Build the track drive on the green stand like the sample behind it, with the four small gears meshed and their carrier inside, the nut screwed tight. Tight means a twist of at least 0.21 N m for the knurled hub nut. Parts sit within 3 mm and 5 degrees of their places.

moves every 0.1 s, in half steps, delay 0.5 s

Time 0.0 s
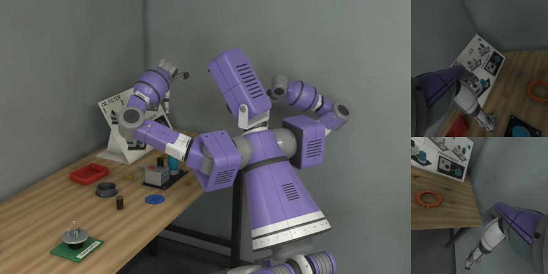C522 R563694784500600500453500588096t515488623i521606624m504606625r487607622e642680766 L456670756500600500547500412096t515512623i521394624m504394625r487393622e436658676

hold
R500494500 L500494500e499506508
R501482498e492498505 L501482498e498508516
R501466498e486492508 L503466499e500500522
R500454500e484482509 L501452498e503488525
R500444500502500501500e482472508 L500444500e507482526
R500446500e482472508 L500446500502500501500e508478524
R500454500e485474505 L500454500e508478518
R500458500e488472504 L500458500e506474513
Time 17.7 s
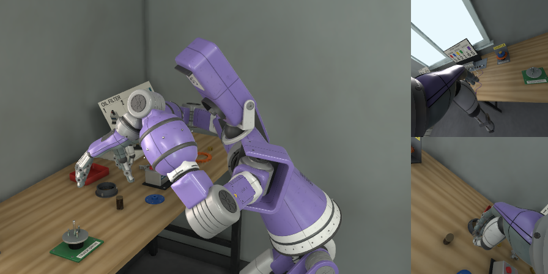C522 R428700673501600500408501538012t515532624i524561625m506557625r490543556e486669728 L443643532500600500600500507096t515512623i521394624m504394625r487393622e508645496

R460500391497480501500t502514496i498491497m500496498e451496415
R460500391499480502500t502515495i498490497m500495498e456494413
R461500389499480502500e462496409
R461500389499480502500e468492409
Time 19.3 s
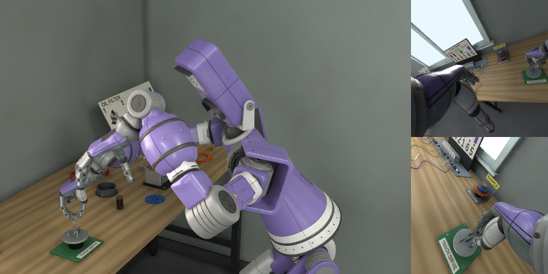C522 R401708599501600500400501493011t515533624i523561625m507557625r490543556e453673670 L443643532500600500600500507096t515512623i521394624m504394625r487393622e508645496

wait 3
R499504502500498500500
R497510503500494500500
R497514503
R499516502
R500524500
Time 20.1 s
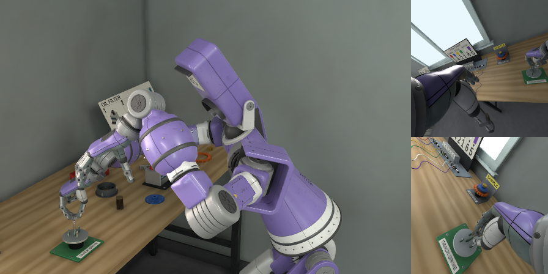C522 R400708599500600499400500493011t515533624i523561625m507557625r490543556e453674671 L443643532500600500600500507096t515512623i521394624m504394625r487393622e508645496

R502532501
R502536501
R502536501
R502534501
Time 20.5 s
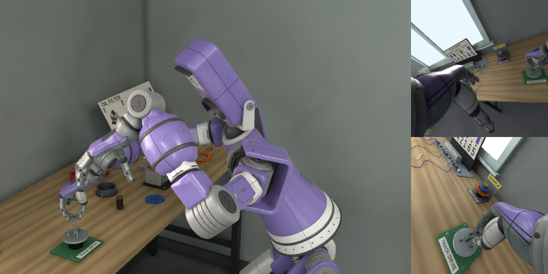C522 R400710600500600499400500490011t515533624i523561625m507557625r490543556e453674672 L443643532500600500600500507096t515512623i521394624m504394625r487393622e508645496

R502530501
R502530501
R502534501t504514496
R501528503
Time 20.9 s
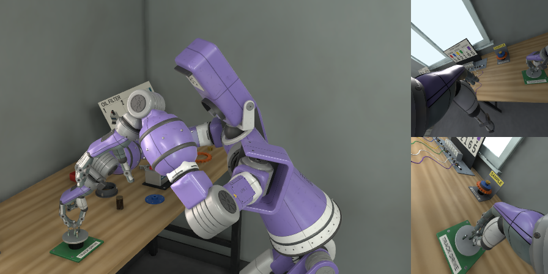C522 R400716600500600499400500490011t515533624i523562625m507557625r490543556e454678672 L443643532500600500600500507096t515512623i521394624m504394625r487393622e508645496

Rt507514496
hold
hold
R501506503501500498500t504510497i499492497m499495498
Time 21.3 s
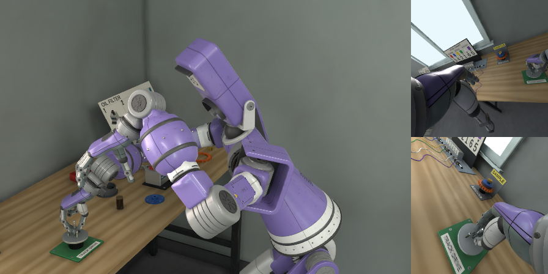C522 R400720599499600499401499490011t512533623i524560625m507558625r490543556e455680672 L443643532500600500600500507096t515512623i521394624m504394625r487393622e508645496

Rt501504499i499497499m500498499e499494504
R501504503t499499500i499500500m500501500
R501498503i499501500m500502500
R501482503t500498500i500502500m500502500
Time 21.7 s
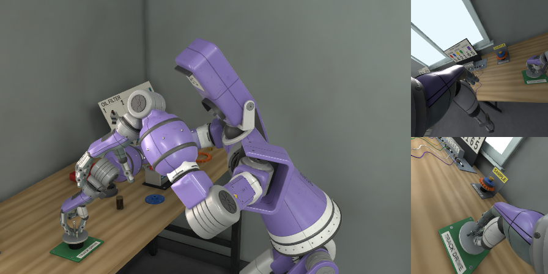C522 R400722600500600499401500490011t514533624i524561625m507558625r490543556e455682672 L443643532500600500600500507096t515512623i521394624m504394625r487393622e508645496

R499460502t501498500m500502500
R497426501500502500500
R500406506500504500500t500500499i499501500
R507412526500506500500t501500500i499500500m500503500r500499503
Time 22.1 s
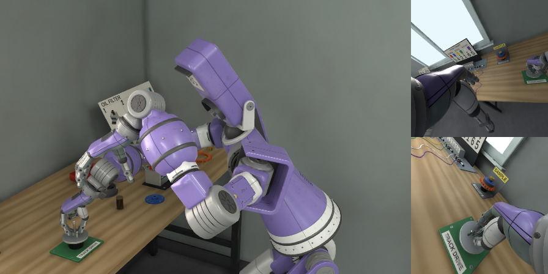C522 R400723600500600499401500489014t513532624i524563626m506559626r490543556e455681672 L443643532500600500600500507096t515512623i521394624m504394625r487393622e508645496

R516434553500508500500r500498506e499466542
R523462581500510500500t501499501i500499500r500498507
R529486599501510498500r500499506
R531500610501510498500
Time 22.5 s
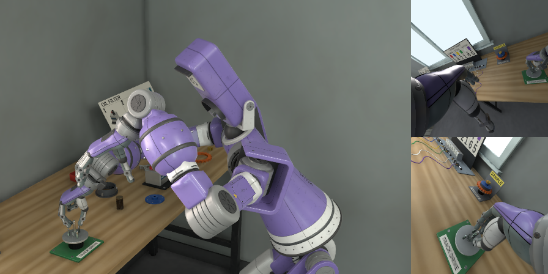C522 R400712600500600499400500490018t514530624i524564625m506562626r490543556e454677672 L443643532500600500600500507096t515512623i521394624m504394625r487393622e508645496

R533502611501510498500r500500502
R533502609501510498500e543500595
R533502609501510498500r500500501e549492596
R533502611501510498500
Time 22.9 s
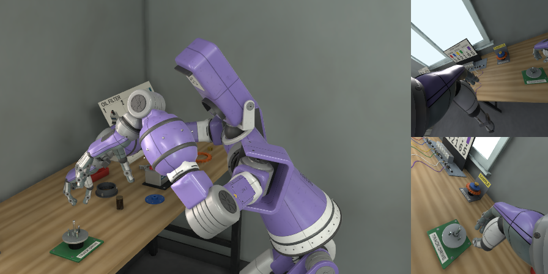C522 R404701612500600499400500496019t515530624i523564626m506564626r490540563e454671680 L443643532500600500600500507096t515512623i521394624m504394625r487393622e508645496

R532500613501510498500
R531500610500510500500
R532502608500510500500
R532502608503510499500
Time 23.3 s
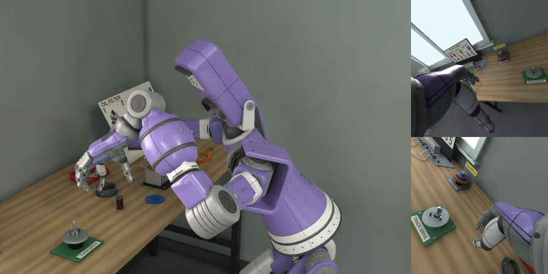C522 R411701634500600499400500503020t515530624i523564626m506564626r490540565e461673700 L443643532500600500600500507096t515512623i521394624m504394625r487393622e508645496

R532500608501510498500
R532500608501510498500
R532500608501510498500
R532498608500510500500
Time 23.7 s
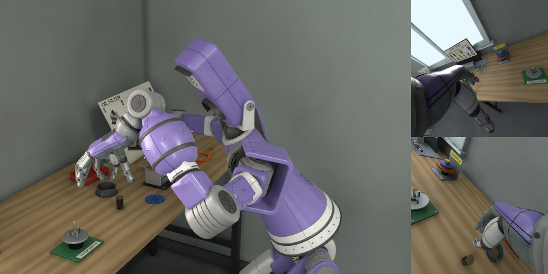C522 R417701657500600499401500510020t515530624i523564626m506564626r490540566e475671718 L443643532500600500600500507096t515512623i521394624m504394625r487393622e508645496

R533498611500510500500
R533500609500510500500
R532500608500510500500
R531500610500510500500
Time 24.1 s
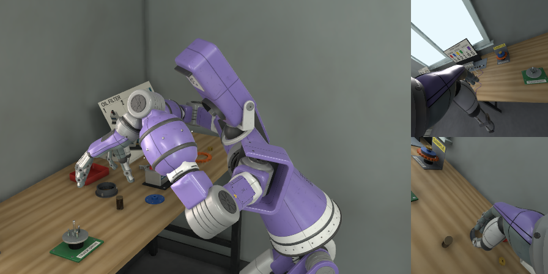C522 R424701680500600500402500517020t515530624i523564626m506564626r490540566e493667733 L443643532500600500600500507096t515512623i521394624m504394625r487393622e508645496

R533500611500510500500e582460503
R532500608501510498500e575468501
R532500613500510500500e563476496
R531500610502510501500
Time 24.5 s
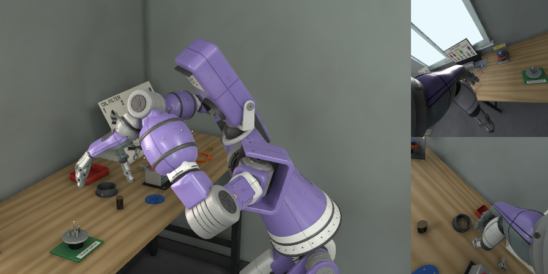C522 R431701702500600499403500524020t515530624i523564626m506564626r490540566e514658741 L443643532500600500600500507096t515512623i521394624m504394625r487393622e508645496

R532500608502510501500
R533500609501510498500
R532500608500510500500
R532500608500510500500
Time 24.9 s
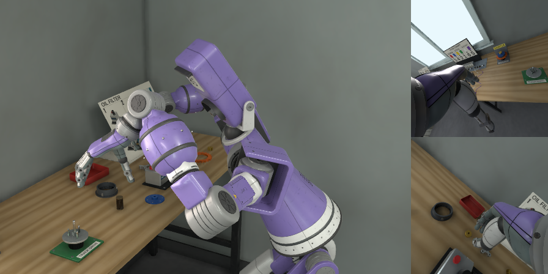C522 R438700725500600499405501531020t515530624i523564626m506564626r490540566e531650742 L443643532500600500600500507096t515512623i521394624m504394625r487393622e508645496

R532500608500510500500
R533502609502510501500e509506499
R530506606502510501500e502512501
R528524601502510501500e492514503
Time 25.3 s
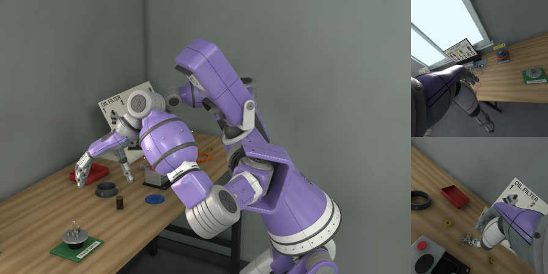C522 R444700748500600500407501537020t515530624i523564626m506564626r490540566e541645740 L443643532500600500600500507096t515512623i521394624m504394625r487393622e508645496

R524546584500510500500e485514505
R518570560501510498500e483514504
R509580531503508499500e483516504
R504578512
